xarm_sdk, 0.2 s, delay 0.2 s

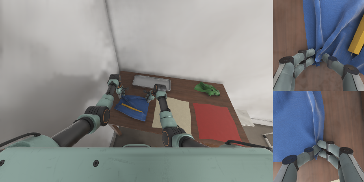R 552 -100 818, 20 27 -94, 96 -23 13, 0, tips 0 -5 142, 12 6 144, -12 6 144. L 580 134 820, -4 -10 -99, -99 16 3, 17, tips 0 17 146, 12 -16 147, -12 -17 147. Base. Head 0 55. Camera 123 0 1558, 57 0 -82, 0 -100 0
right.set_servo_cartesian([551.5, -100.0, 817.8, 172.0, -18.1, 78.9])
right.set_gripper_position(0)
right.move_thumb(0.0, -5.5, 142.4)
right.move_index(11.5, 5.8, 144.3)
right.move_middle(-11.5, 5.6, 144.2)
left.set_servo_cartesian([579.7, 134.4, 820.0, 178.4, -6.1, -99.2])
left.set_gripper_position(114)
left.move_thumb(0.0, 17.4, 145.9)
left.move_index(11.5, -16.1, 146.5)
left.move_middle(-11.5, -17.1, 146.7)
base.move(0.0, 0.0, 0.0)
head.move(0.1, 54.9)

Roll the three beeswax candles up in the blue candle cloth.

right.set_servo_cartesian([551.6, -100.1, 814.6, 172.4, -18.0, 78.8])
right.move_thumb(0.0, 3.4, 138.1)
right.move_index(11.5, -0.9, 141.2)
right.move_middle(-11.5, -1.4, 141.7)
left.set_servo_cartesian([580.5, 134.4, 817.1, 178.5, -6.1, -96.9])
left.set_gripper_position(198)
left.move_thumb(0.0, 24.0, 145.4)
left.move_index(11.5, -23.0, 146.4)
left.move_middle(-11.5, -23.9, 146.1)
